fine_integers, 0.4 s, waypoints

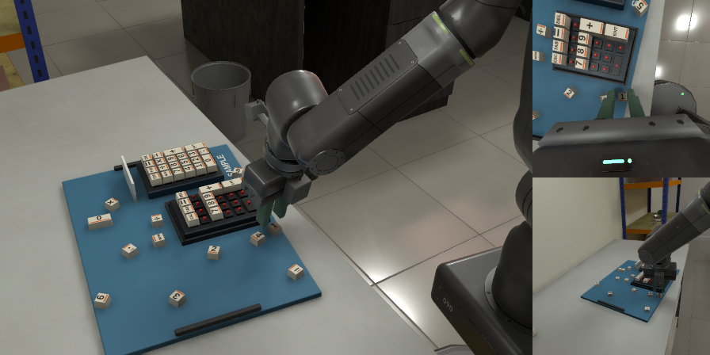R 428 -214 45, 8 -24 -97, -95 -31 0, 23. Base. Camera 697 492 685, -28 -75 -60, -94 35 -1
42752,-21372,4474,24116,-17446,3177,2271,0,0,0

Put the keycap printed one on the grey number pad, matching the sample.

42674,-21386,3314,24080,-17484,3167,2271,-1,3,0
